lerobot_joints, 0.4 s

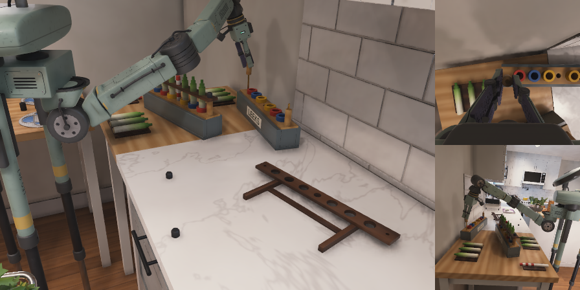R joints -8 117 -83 56 -88 100 -130, 773 385 186, 33 4 -94, 23 -97 4, 18. Torso joints 611. Base. Camera 606 -991 512, 3 90 -44, 100 -3 1
{"j1.pos": -7.5, "j2.pos": 116.9, "j3.pos": -83.1, "j4.pos": 55.6, "j5.pos": -87.7, "j6.pos": 99.9, "j7.pos": -129.8, "grip.pos": 15, "t1.pos": 611.4, "forward.pos": 0.0, "left.pos": 0.0, "turn_left.pos": 0.0}

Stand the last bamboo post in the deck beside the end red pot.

{"j1.pos": -5.3, "j2.pos": 114.8, "j3.pos": -83.4, "j4.pos": 60.8, "j5.pos": -88.1, "j6.pos": 97.7, "j7.pos": -126.9, "grip.pos": 10, "t1.pos": 611.4, "forward.pos": -0.2, "left.pos": 0.0, "turn_left.pos": 0.0}
